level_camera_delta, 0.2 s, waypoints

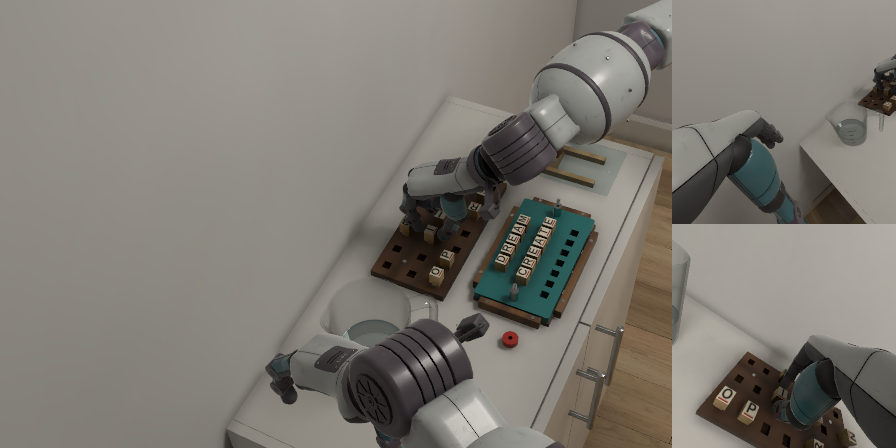R 48 1195 1018, -6 100 3, -88 -7 47, 11, tips 21 36 153, 23 80 154, 9 55 93. L -77 935 528, -1 100 -1, 76 0 -65, 119, tips 22 14 152, 30 -130 154, 6 -130 154. Camera 1242, -7 75 65, 100 9 0

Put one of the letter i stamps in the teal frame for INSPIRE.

R500502500500500500499t500500500i500499500m500499500 L500500500
